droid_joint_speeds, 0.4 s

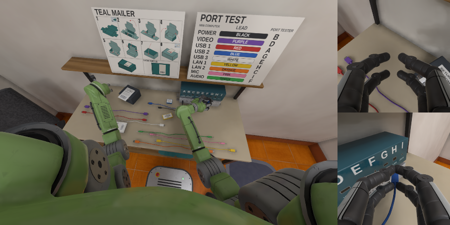R joints -26 -14 47 63 86 90 -40, 597 -193 121, 66 -67 -34, -72 -70 0, 0, tips 18 -2 147, 18 7 148, -18 11 147, -18 -7 147. L joints 31 -7 47 79 151 84 -109, 570 519 160, 59 45 -67, 60 -80 0, 13, tips 18 15 146, 18 -14 147, -18 -14 147, -18 14 147. Torso joints 705. Base. Camera 100 10 736, 52 7 -85, 13 -99 0

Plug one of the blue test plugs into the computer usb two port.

[0.00, -0.60, 0.21, 0.59, 0.51, -0.63, -0.25, 1.00, 0.000, 0.000, 0.000, 0.000, 0.000, 0.000, 0.000, 0.000, 0.000, 0.000, 0.000, 0.000, 0.00, 0.00, 0.00, 0.00, 0.00, 0.00, 0.00, 0.90, 0.000, 0.000, 0.000, 0.000, 0.000, 0.000, 0.000, 0.000, 0.000, 0.000, 0.000, 0.000, 0.000, 0.000, 0.000, 0.000]
